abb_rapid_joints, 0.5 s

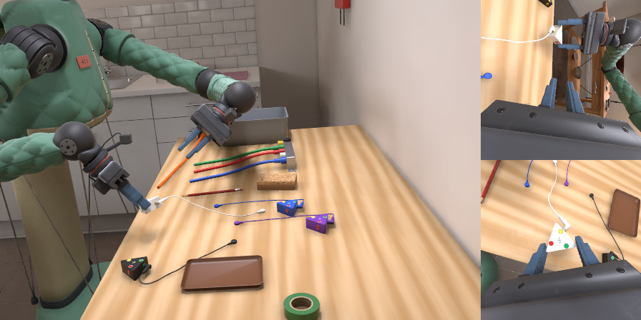R joints -36 54 39 123 -113 66 -34, 541 -647 87, 59 12 -80, 55 -78 29, 55. L joints 68 -10 -76 67 116 -75 -12, 613 -475 159, -65 -54 -54, -68 9 73, 19. Torso joints 695. Camera 961 -1620 524, -17 93 -32, 99 15 -8
T_ROB_R: MoveAbsJ [-35.5,54.0,38.9,122.5,-113.4,65.5,-33.7], vmax, fine, tool0;
T_ROB_R: g_MoveTo 54.7;
T_ROB_L: MoveAbsJ [67.7,-10.4,-75.7,66.6,116.0,-75.2,-12.3], vmax, fine, tool0;
T_ROB_L: g_MoveTo 18.5;
Set_torso [694.7];

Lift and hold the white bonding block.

T_ROB_R: MoveAbsJ [-37.6,52.3,39.3,126.3,-110.7,58.8,-52.9], vmax, fine, tool0;
T_ROB_R: g_MoveTo 44.8;
T_ROB_L: MoveAbsJ [67.7,-10.5,-75.7,66.5,116.0,-75.2,-12.3], vmax, fine, tool0;
